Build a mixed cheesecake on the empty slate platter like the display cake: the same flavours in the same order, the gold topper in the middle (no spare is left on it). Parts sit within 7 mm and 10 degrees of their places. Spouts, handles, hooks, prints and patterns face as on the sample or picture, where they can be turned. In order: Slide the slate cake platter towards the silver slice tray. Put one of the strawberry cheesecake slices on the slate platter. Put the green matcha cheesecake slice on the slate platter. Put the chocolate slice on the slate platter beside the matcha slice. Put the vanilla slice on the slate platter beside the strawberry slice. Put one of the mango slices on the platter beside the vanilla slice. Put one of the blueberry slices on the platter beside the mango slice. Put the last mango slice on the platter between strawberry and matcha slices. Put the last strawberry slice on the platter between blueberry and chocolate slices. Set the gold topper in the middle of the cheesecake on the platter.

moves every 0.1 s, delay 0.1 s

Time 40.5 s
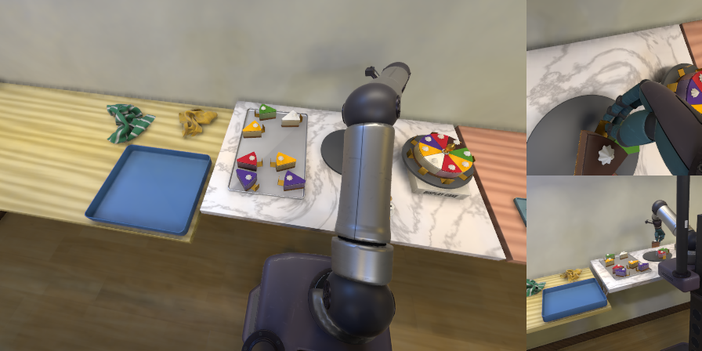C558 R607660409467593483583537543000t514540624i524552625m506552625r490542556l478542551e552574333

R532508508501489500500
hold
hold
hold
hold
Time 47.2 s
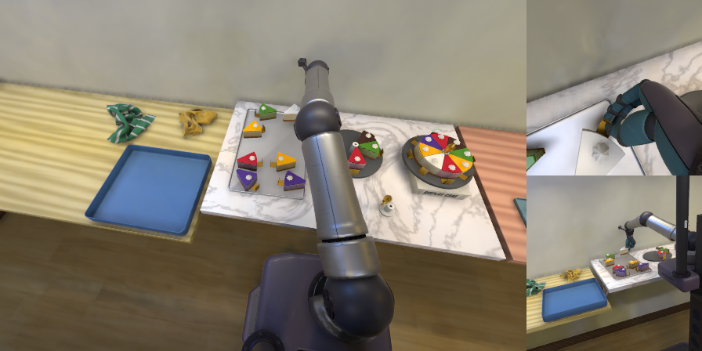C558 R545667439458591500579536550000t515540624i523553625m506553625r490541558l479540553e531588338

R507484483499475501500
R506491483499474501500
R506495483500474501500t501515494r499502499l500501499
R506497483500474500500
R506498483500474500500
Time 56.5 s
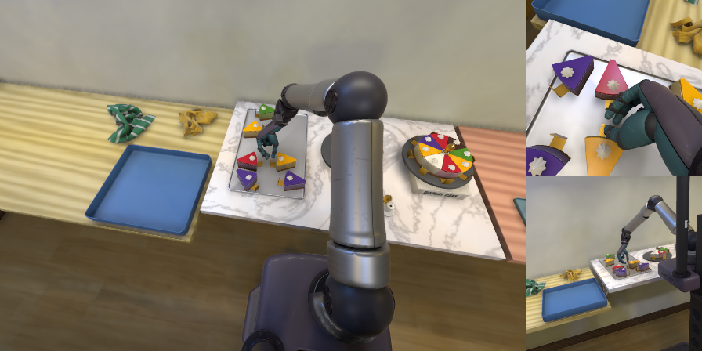C558 R507671380519589458408531523007t515536624i523557625m506557625r490540566l478539560e541566328

R501517499
R501512499t500504500i500496500m500496500
R501507499
R501504499500500501500t500504500i500496500
Rt501499500i500496500m500502500
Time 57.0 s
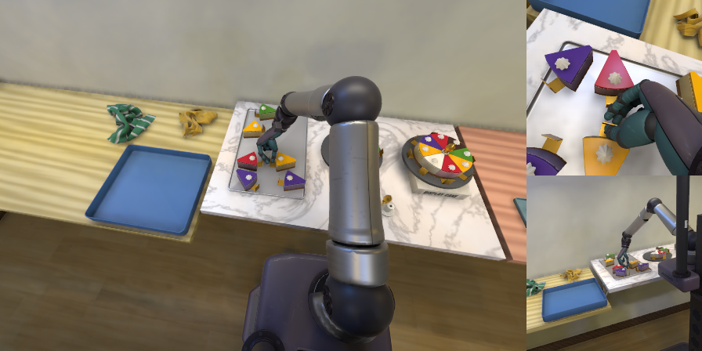C558 R507678380519589458408531524002t514537624i524555625m506555625r490540566l478539560e541569331

Rt501507498i500499499m500498499l501500499
Rt502513496i499496498m500495498r500500497l501500497
Rt502517493i498495497m500492496
Rt502515494i498494497r500500497l501500497
Rt501515494i498493497m499492496r500500497l501501497
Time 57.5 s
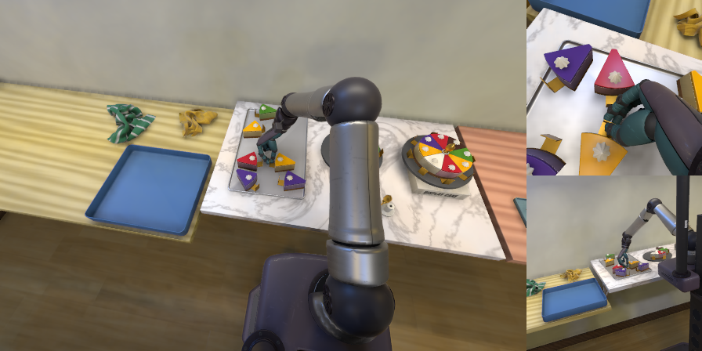C558 R507678380518589458408530523000t515541624i523552625m506554625r490540564l479539557e542570331

R501494498
R501484498500500499500r500500497l500500498e495491494
R505472500r500501497l500500498e497486491
R512463503500499499500e500484490
R524460508500498499500
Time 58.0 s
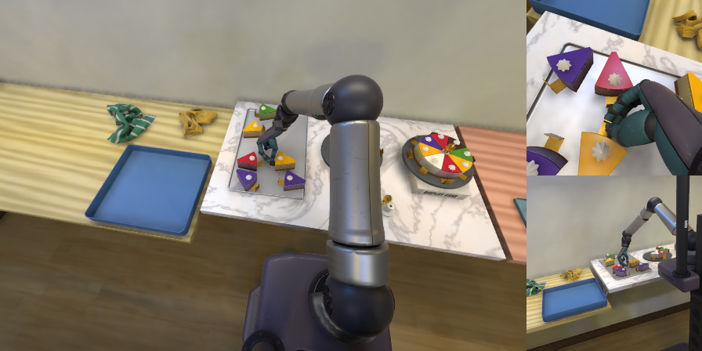C558 R508675379519589458408531523000t515541624i523552624m506554624r490540559l479539554e541567329

R539463513499497499500r500501498l500501498
R550470517499496499500
R557479519499495499500
R560486519499495499500r499501499l500501499
R562492520500495499500
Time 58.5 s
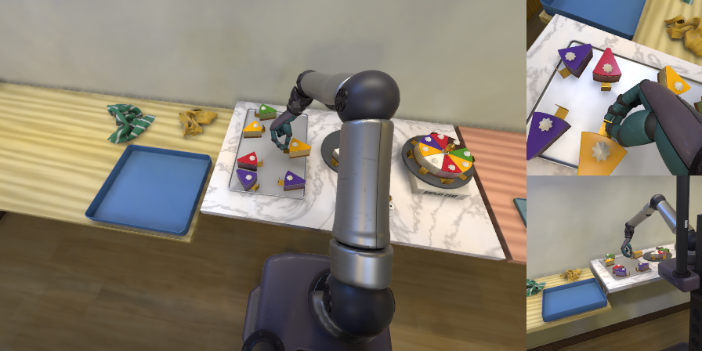C558 R522661385522589459407532519000t515541624i523552624m506554624r490541557l478541551e547565328

R563496520500495499500
R563499520500495498500
R561500520500495498500
R556502518500495498500
R548505515500495499500
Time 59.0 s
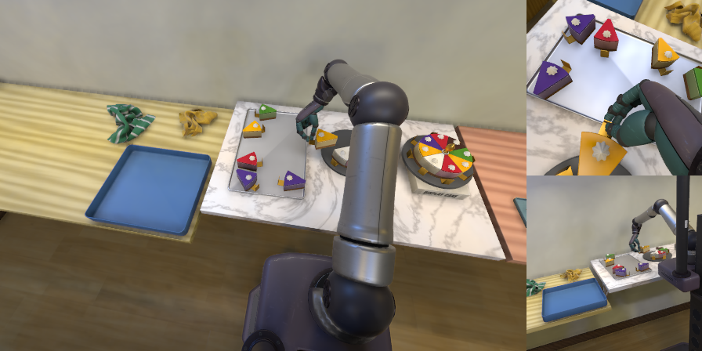C558 R547660394526588460407533513000t515541624i523552624m506554624r490542556l478541551e556574332

R539508512
R527508508
R515505504500499499500
hold
hold
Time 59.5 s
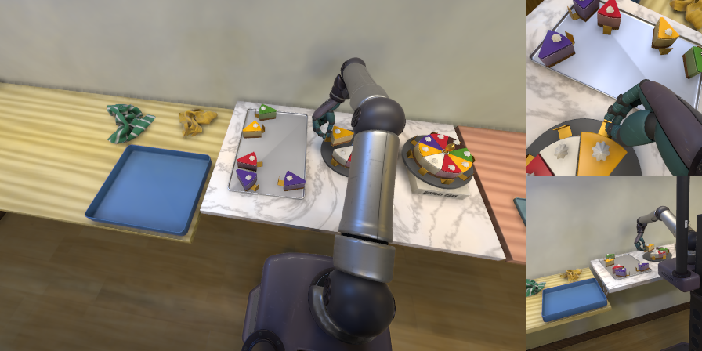C558 R562663399528588461406534509000t515541624i523552624m506554624r490542556l478541551e561585336

hold
hold
R500509498499502500500t500514495i499494498r500501499
R500519498499505501500
R501526498
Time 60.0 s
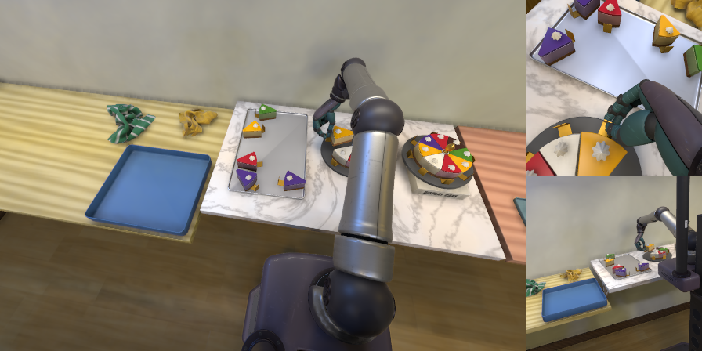C558 R562663399529588461407534509000t514541624i523552624m506554624r490542556l478541551e561586336

R502528498
R504524498
R505519498
R505512498
R504508498t501511496i500496498m500494497
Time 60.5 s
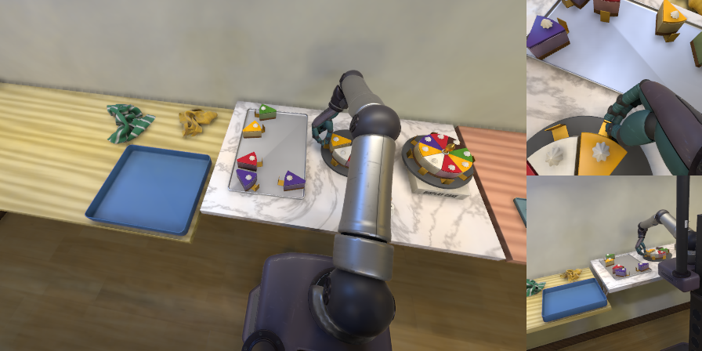C558 R563673399526587459407534512000t514540624i523552625m506554624r490543556l478541551e563591338

R503505498t500504499i500499500m500498500
Rt500499500i500501500m500501500
Rt500497500i500503500m500503500
Ri500502500
hold
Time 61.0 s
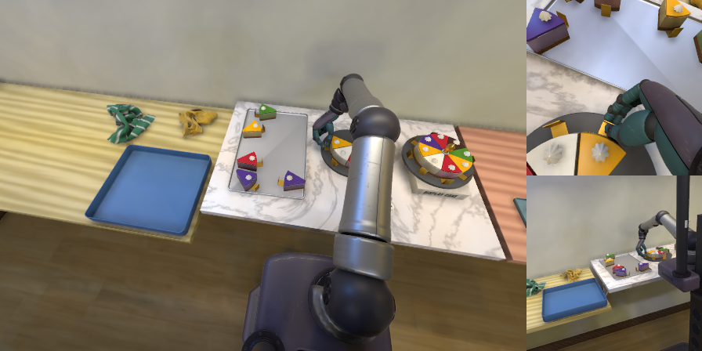C558 R564676399526588459407534512002t514538624i523554625m506555625r490543556l478541551e563592338

Ri500502500r500499502l500499502
Rt500499500i500502500r500499503l500499503
Rt501499500r500498507l501498506
R500494498r500500505l500500504
R500484498501501500500i500501500r500500503l500500502
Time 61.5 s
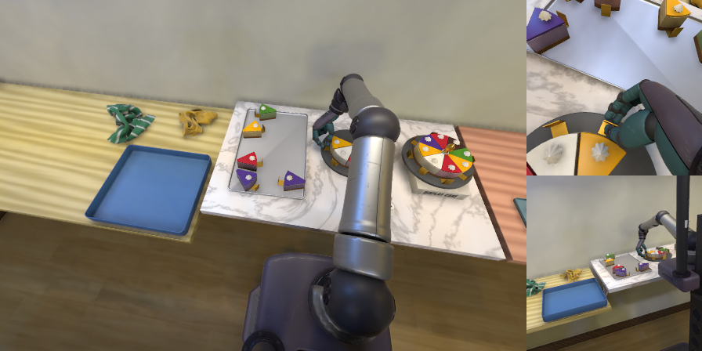C558 R564676399526587459407534512006t515536624i523557625m506557625r490541561l478540555e563593338

R493477493502501500500m500501500r500500502l500500502
R481475483504500499500r500500502
R468478472506499498500m500501501r500500502e483439478
R458483463508499497500r500500502l501500501e477433471
R453489458509499497500l501500501
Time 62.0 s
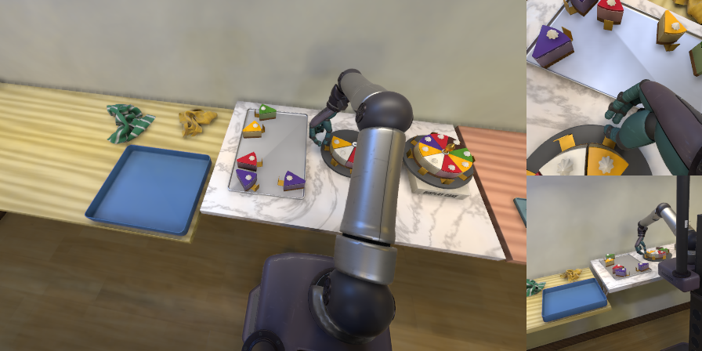C558 R557668394527589463407534514007t515536624i523558625m506558625r490541564l478540558e561579334

R450493455510499497500r500499501
R449496454510499497500r500499501l500500501
R448497454510498497500
R448499454510498497500
R449499454510498497500
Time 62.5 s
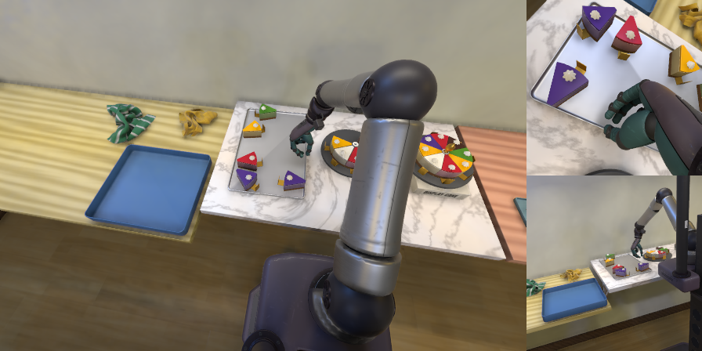C558 R537666377532592476408536517007t515536624i523558625m506558626r490540566l478540559e552556320

R451501455510499498500
R454502459509499498500
R461505464508499498500
R469507472506499499500
R479507480504499499500
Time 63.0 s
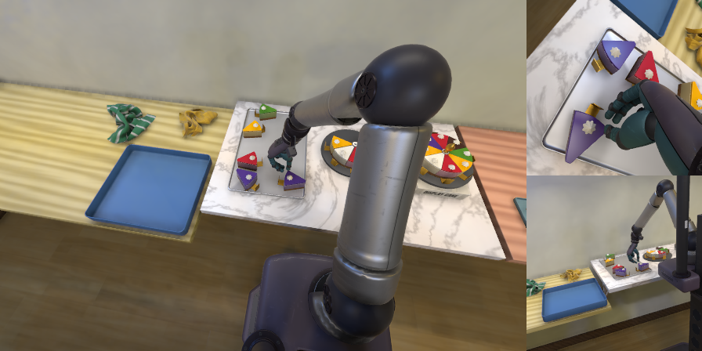C558 R519667362536593489410537520007t515536624i523558625m506558626r490540566l478540559e543544308

R489505488
hold
hold
hold
hold
R500508500
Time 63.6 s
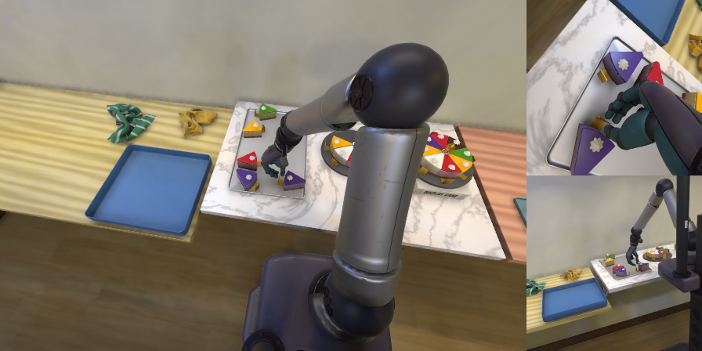C558 R515669358537593492410538520007t515536624i523558625m506558626r490540566l478540559e541543306

R500517500
R500522500
R501522500
R501517499
R501512499t500504501i500497501m500494500
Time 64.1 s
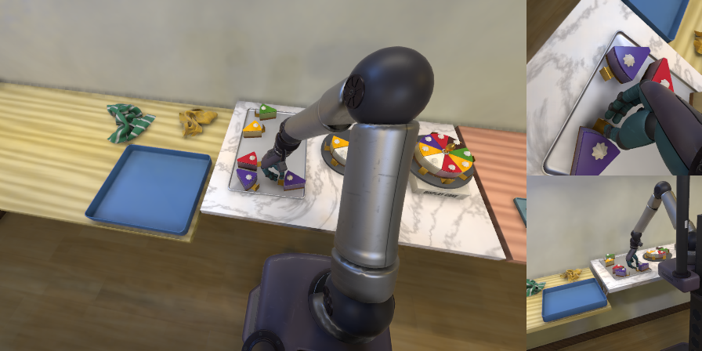C558 R515675358537593491410538520007t515536624i523558625m506558626r490540566l478540559e541546310

R501507499
R501504499t500505500i500495500m500494499
Ri500498499m500498499
Rt501510496i500496498m500497498r500500499l501500499
Rt502517493i499495497m499495497r500500497l501500497
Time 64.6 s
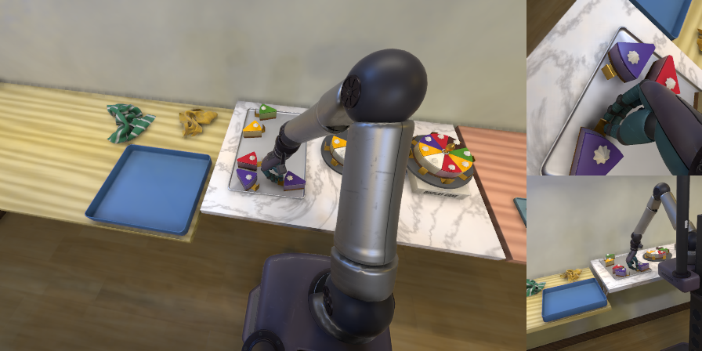C558 R515678358537593492410538520000t515538625i523554625m506553625r490540566l478540559e541548313

Rt502519492i498492497m499493496
Rr500500497l501500497
Rr500500497
R501494498l500500498
R501483499501501500500r500500497l500500498e497490488
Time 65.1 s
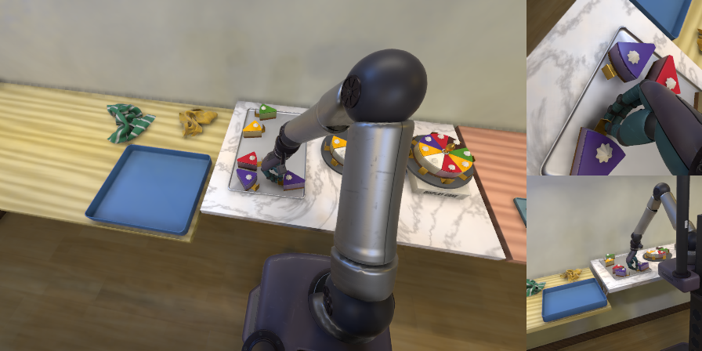C558 R515678358536593491410537520000t515541624i523553625m506553625r490540562l479540555e541548313

R504469502501502500500e498484481
R510457509501504500500r500501497l500501498e500481476
R519454518500506500500e505484479
R530457530500510500500e508491487
R540465539500513500500t501517494r500501498l500501498e510499498
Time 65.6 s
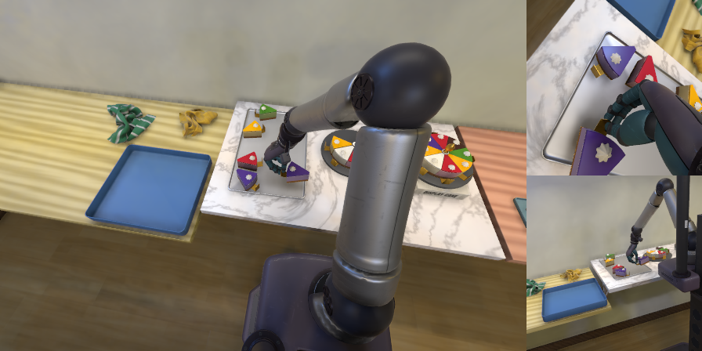C558 R518665362536593491411537525000t515541624i523553625m506553625r490540558l478541552e541543306

R546474545500515500500e511506508
R550483548500516500500e512512516
R551491549500517500500r499502499e513517523
R552496550500517500500e514521527
R552498550500517500500e514525529
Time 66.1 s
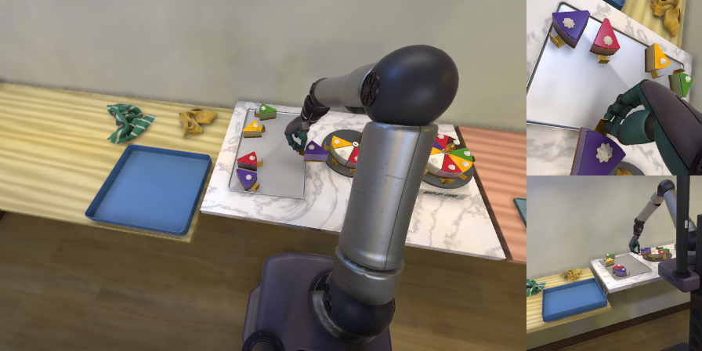C558 R536657381533593483418537544000t515541624i523554625m506553625r490542556l478542551e546545309

R552499550501517500500e515528529
R552499550501517500500e515531529
R552499549501517500500
R553500549500517500500
R550502548500516500500
